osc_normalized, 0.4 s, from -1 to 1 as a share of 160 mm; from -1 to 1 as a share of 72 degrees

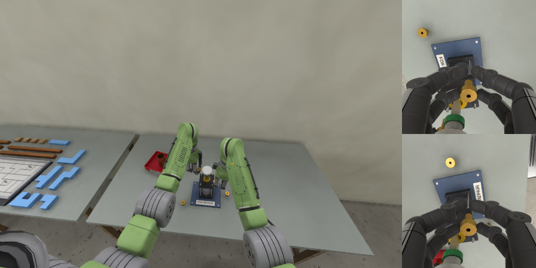R 522 -45 193, 2 11 -99, -98 18 0, 2, tips 18 -10 144, 18 8 143, -18 17 146, -18 -19 146. L 595 84 192, -2 -11 -99, 98 -18 0, 3, tips 19 10 144, 18 -9 144, -18 -18 146, -18 18 146. Base. Camera 120 8 843, 76 7 -64, 10 -100 0

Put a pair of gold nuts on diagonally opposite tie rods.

[0.020, 0.056, -0.018, 0.000, 0.000, 0.000, 0.97, 0.000, 0.000, 0.000, 0.000, 0.000, 0.000, 0.000, 0.000, 0.000, 0.000, 0.000, 0.000, 0.010, -0.058, -0.018, 0.000, 0.000, 0.000, 0.97, 0.000, 0.000, 0.000, 0.000, 0.000, 0.000, 0.000, 0.000, 0.000, 0.000, 0.000, 0.000, 0.000, 0.000, 0.000]
